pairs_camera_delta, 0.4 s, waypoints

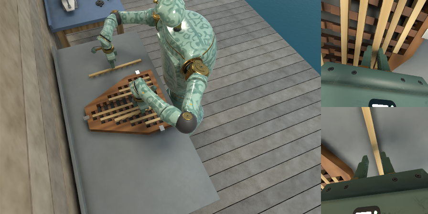R -314 -277 1353, -1 52 85, -40 -79 47, 32. L -101 14 1169, 1 52 86, 40 78 -48, 15. Base. Camera 1080, 1 -52 -86

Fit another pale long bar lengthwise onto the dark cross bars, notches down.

R: position x=-2 y=-3 z=+7 rotation rx=+0.2 ry=+0.0 rz=+0.0 | L: position x=+0 y=-3 z=+11 rotation rx=+0.5 ry=+0.9 rz=+1.5 grip=-15 | base forward=+0 left=+0 turn_left=+0.0
